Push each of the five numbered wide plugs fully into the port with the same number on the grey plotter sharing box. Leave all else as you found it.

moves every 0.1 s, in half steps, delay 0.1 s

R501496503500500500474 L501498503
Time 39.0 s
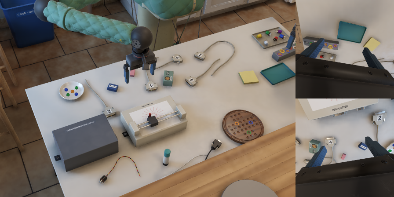C549 R505789525500600500411500454110e400752593 L687776576500600500411500454110e738740690

R488498492497500498500
R471498479489500495500
R449502465482500491500
R435508453479500489500
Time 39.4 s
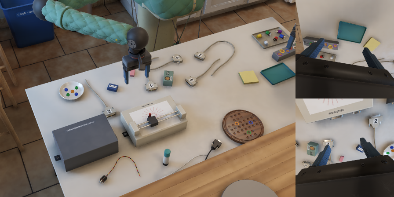C549 R499790520504600493411500454084e396753599 L687777576500600500411500454110e738740690

R428518449476500489500
R431526448476500489500
R435538450479500491500
R440550456482500491500
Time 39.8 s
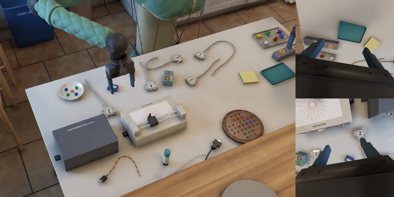C549 R484796508512597478411500454084e388756610 L687776576500600500411500454110e738740690

R449556465485500493500
R461554475489502495500
R475546484
R487536491497500498500
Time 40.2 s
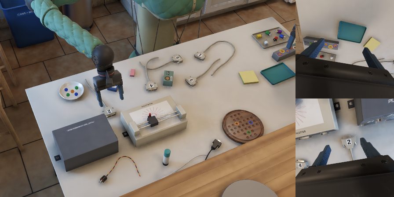C549 R475808502515594470411500455084e385757615 L687776576500600500411500454110e738740690

R493518496
hold
hold
R501496503
hold
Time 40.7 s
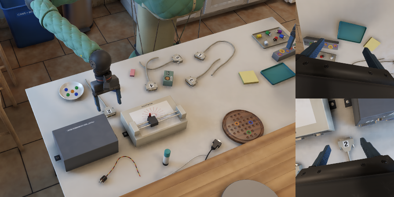C549 R474811501516594470411500454084e385757616 L687777576500600500411500454110e738740690

R501496503
R502494504
hold
R501494503
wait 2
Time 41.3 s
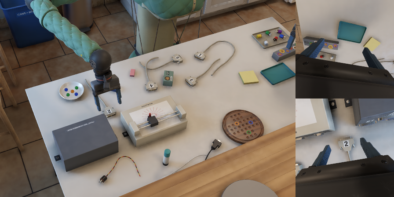C549 R474811501516594470411500454084e385757616 L687777576500600500411500454110e738740690

R501512503
R501528503
R499538502
R499540502
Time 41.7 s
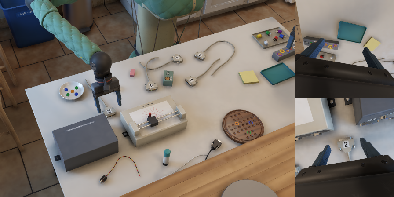C549 R474816501516594470411500454084e385757616 L687777576500600500411500454110e738740690

R501532503
R501520503
R501508503499500502500
hold
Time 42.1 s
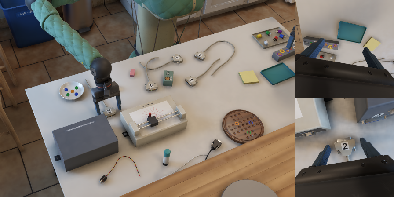C549 R474822501515594470411500454084e385757616 L687777576500600500411500454110e738740690

hold
R500494500500500500460
R500494500500500500460
R501496503500500500460
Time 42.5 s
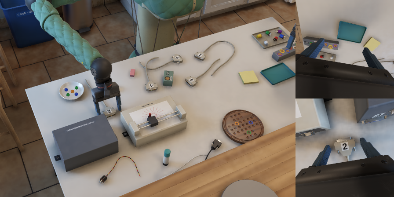C549 R474822501515594470411500454065e385757615 L687777576500600500411500454110e738740690

R501496503500500500460
R501496503500500500490
R501496503500500500490
R501496503500500500490
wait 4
R501470503
R501442503
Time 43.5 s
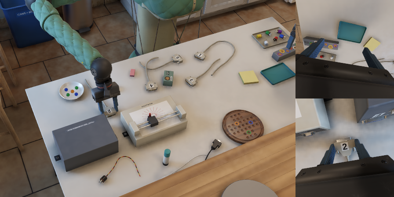C549 R474822501515594470411500454054e385757616 L687777576500600500411500454110e738740690

R499414502
R494400501
R483396501
R469400499
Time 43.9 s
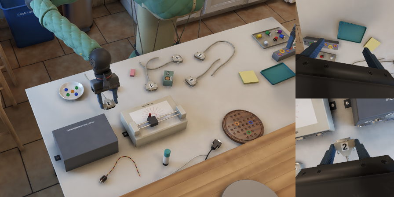C549 R473803501515594470411500454054e384756617 L687777576500600500411500454110e738740690

R452406497
R437418497e495506508 Le498504489
R422438495
R403448492
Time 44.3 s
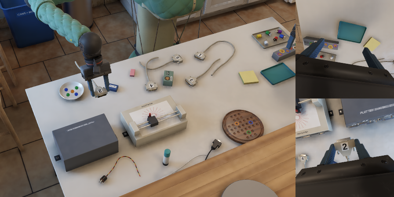C549 R463786500516594470411500454054e382757620 L687776576500600500411500454110e738740690

R395468493500502500500
R400486492499502502500
R398496491
R398504488
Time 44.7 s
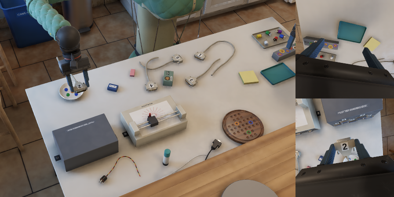C549 R440781498515594470411500455054e379757628 L687776576500600500411500454110e738740690

R403516485e498506511
R412528478499502502500e502506501
R436550470e507502490
R466572464e511496476
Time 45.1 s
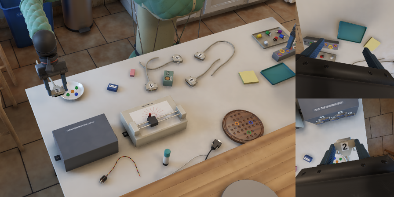C549 R419786493515594469411500455054e378758630 L687776576500600500411500454110e738740690

R496584462e516498465
R515586462
R519578467
R517564473
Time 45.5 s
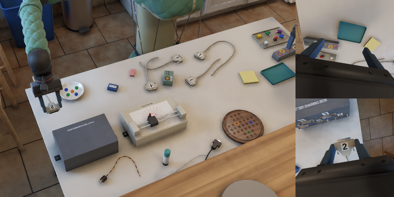C549 R419805485514594469410499456054e381758624 L687777576500600500411500454110e738740690

R513548480
R510530488
R507516493
R505510496
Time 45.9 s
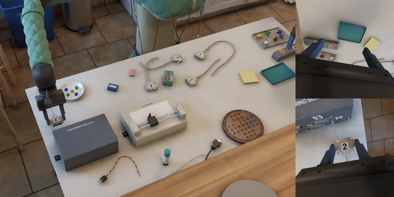C549 R421815481514594469410499456054e382758621 L687777576500600500411500454110e738740690

hold
hold
hold
hold
hold
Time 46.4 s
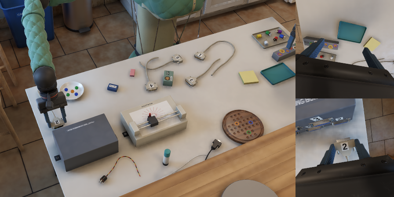C549 R421816480514594469410499456054e383758620 L687777576500600500411500454110e738740690

R501494503
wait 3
R503496495
R506498487
R508500484
R510500485
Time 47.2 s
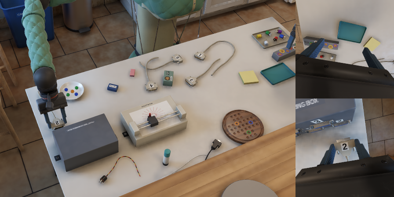C549 R422817478514594469410499456054e384758618 L687777576500600500411500454110e738740690

R510500485
R507498485
R507498485
R510498485
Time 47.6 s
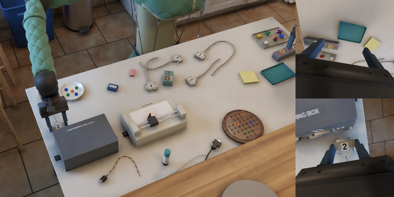C549 R424818474514594469410499456054e386758614 L687777576500600500411500454110e738740690

R508498488
R505496492
R503496495
R505496496
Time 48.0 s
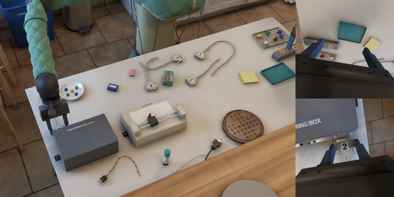C549 R425818471514594469410499456054e387758611 L687777576500600500411500454110e738740690

R503496495
R505492492498502499500
R508492488497502498500
R508494484
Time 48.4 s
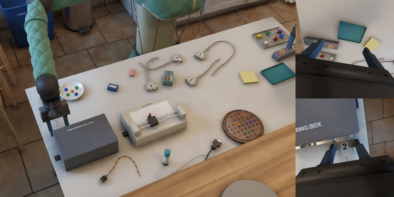C549 R425818471515594470410500456054e388758610 L687776576500600500411500454110e738740690

R510494480494500498500
R511494479
R510494478
R507494485
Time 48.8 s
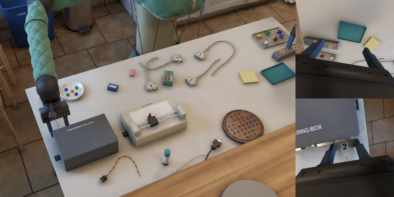C549 R426818469515594471410500455054e389758608 L687776576500600500411500454110e738740690

R502492494494502498500
R498492503496502499500
R498492506497502501500
R497492508
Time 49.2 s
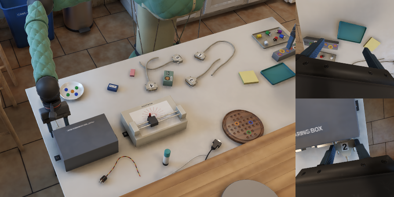C549 R426818469515594470410500455054e389758609 L687777576500600500411500454110e738740690

R500492507
hold
hold
hold
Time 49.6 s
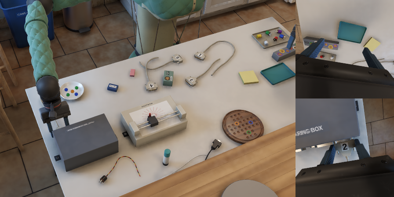C549 R426819469515594469410500456054e388758610 L687777576500600500411500454110e738740691

R499492504500500500512
R499492504
R499492504
R501492503
R503496499
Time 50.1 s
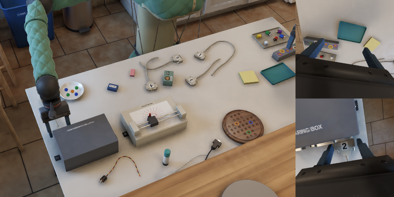C549 R426818470515594469410500456066e388758610 L687776576500600500411500454110e738740691

R502494501
R498472511
R495444523500498500504
R498420537500500500500
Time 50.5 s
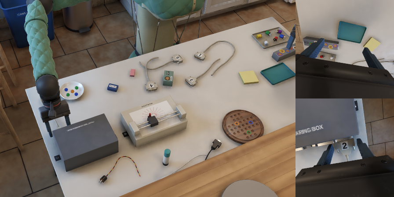C549 R425814471515594469410500456066e387757612 L687777575500600500411500454110e738740690

R507410548
R523412556500502500500
R542420561500502500500
R560438563500504500500
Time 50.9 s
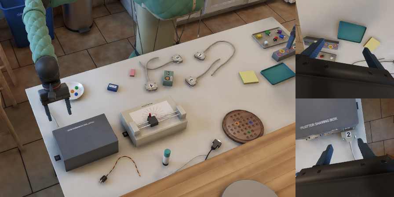C549 R428797481515594469410499457070e383756620 L687776576500600500411500454110e738740691

R575456565e495508511 Le496500488
R583474563503504499500
R590484563501504498500
R591494562500504500500
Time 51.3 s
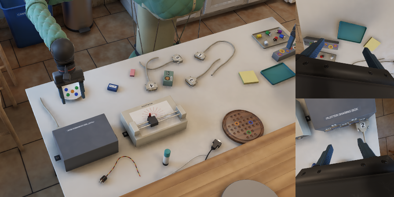C549 R444789494513594468409499459070e381758624 L687777576500600500411500454110e738740690

R592496560500504500500
R593496558501504498500
R592498560501504498500
R591498559501504498500
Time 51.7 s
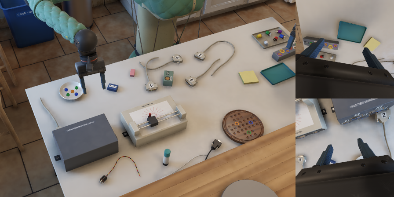C549 R464789507512594468407499463070e381757623 L687777576500600500411500454110e738740690

R591496559501504498500
R592498557500504500500
R592498557500504500500
R591500559501504498500
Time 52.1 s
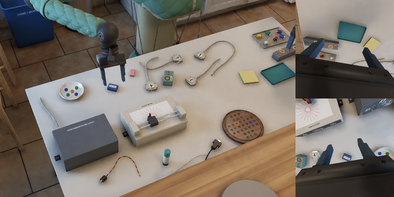C549 R484789519511594467406499466070e384756618 L687777576500600500411500454110e738740690

R591506559501504498500
R591516559500504500500
R587526554500504500500
R581540552501504498500e535498446
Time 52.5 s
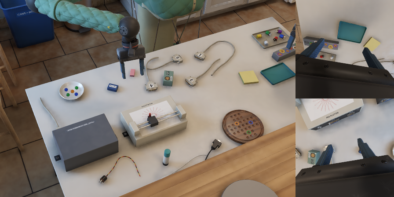C549 R503792531510594467405500469070e389756609 L687777576500600500411500454110e738740690

R574554548501504498500e534496448 Le497500493
R557558537e533500457
R539554528500502500500e527506465
R527546520e520506473
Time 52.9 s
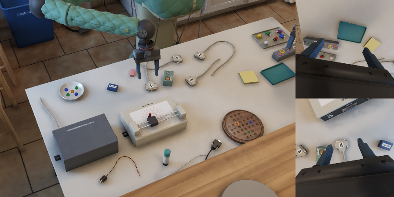C549 R517804540510594467404500472070e394756602 L687777576500600500411500454110e738739690

R516534513e518504480
R507518507500500500500
hold
hold
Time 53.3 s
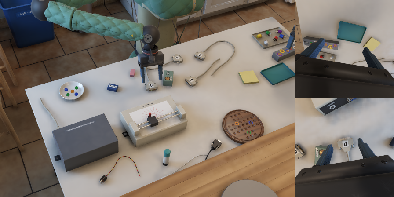C549 R520811542509594467404500472070e395756600 L687777576500600500411500454110e738739690

hold
R501512503502500501500
R501528503504500501500
R501538503506500502500
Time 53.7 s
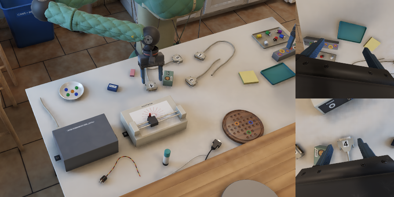C549 R520814542509595469404500472070e395757599 L687777576500600500411500454110e738739690

R501538503
R501532503
R499520502500500500500
R501508503
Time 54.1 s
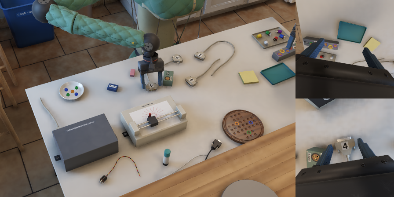C549 R520821542509595470404500472070e396758599 L687777576500600500411500454110e738739690

hold
hold
R499496502500500500460
R499496502500500500460
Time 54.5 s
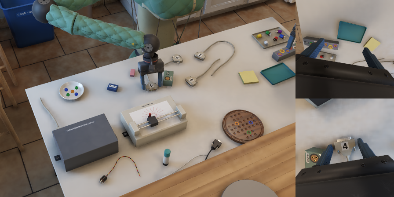C549 R520822542509595471404500472067e396758598 L687777576500600500411500454110e738739690

R502496501500500500460
R502496501500500500490
R501496503500500500490
R501496503500500500490
hold
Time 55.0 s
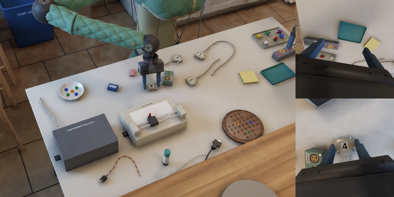C549 R520822542509595471404500472054e396758598 L687777576500600500411500454110e738739690

hold
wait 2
R499470502
R499438502
R497410501498498499500
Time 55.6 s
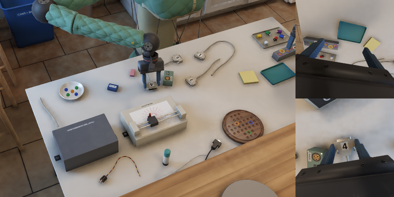C549 R520816542509595471404500472054e396757599 L687777576500600500411500454110e738739690

R494396498
R481392492500498500500
R467396485499496502500
R447408475499496502500
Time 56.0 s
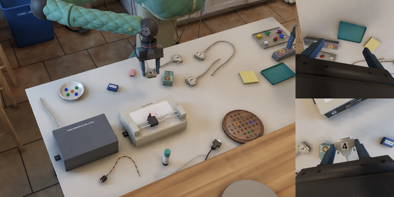C549 R516794540510595470405500470054e393755602 L687777576500600500411500454110e738739690

R431422467500496500500
R416442460500494500500
R409462457497494501500
R403478454497496501500
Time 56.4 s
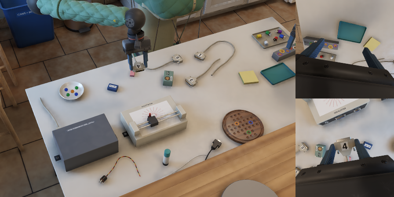C549 R498782531511595470406500466054e387755612 L687776576500600500411500454110e738739690

R403488454497496501500
R403494454498494499500e482512536 Le498504492
R402498453498494499500e484514532
R401502450497494501500e490510527
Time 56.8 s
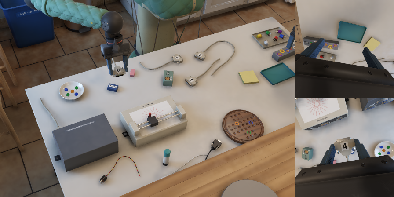C549 R478781520513594470407501462054e381757622 L687777576500600500411500454110e738740690

R404510450499496502500e491506518
R412516448497496501500
R419526445497494501500
R439550444
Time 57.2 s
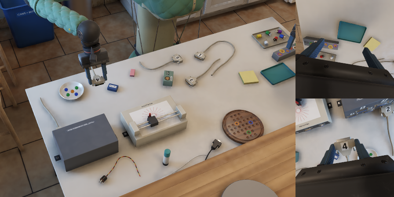C549 R458785508514594470409501458054e379758627 L687777576500600500411500454110e738740690

R466570447497496501500
R494584453
R513592458
R522584466500498500500
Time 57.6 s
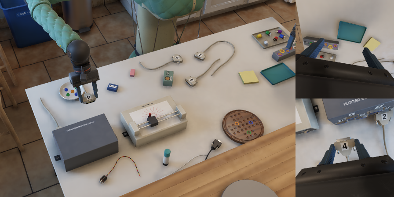C549 R454803497515594469410500457054e381758623 L687777576500600500411500454110e738740690

R520570473
R516552479
R511536486
R507518493
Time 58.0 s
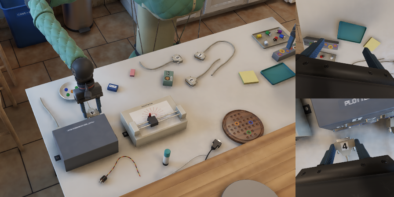C549 R457816492515594470410500456054e384758618 L687777576500600500411500454110e738740690

R505508496
R503502499
hold
hold
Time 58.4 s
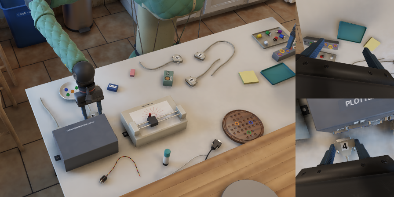C549 R458818491515594470410500456054e384758617 L687777576500600500411500454110e738740690

hold
R505496496
R508498488
R508496488
R505496492
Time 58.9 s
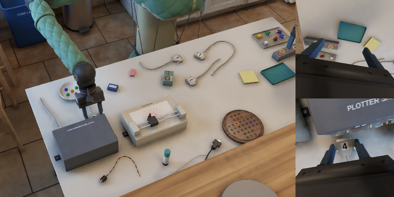C549 R459818489515594470410500456054e386758615 L687777576500600500411500454110e738740690

R506494494
R505494496497500501500
R504494493
R505494492
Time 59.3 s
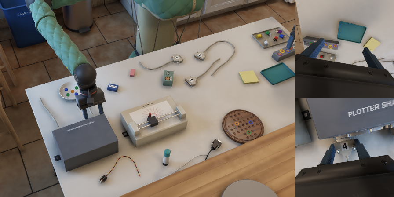C549 R459818488515594469410500456054e386758613 L687776576500600500411500454110e738740690

R508494488497500498500
R510494485
R510494480
R511496479494502498500
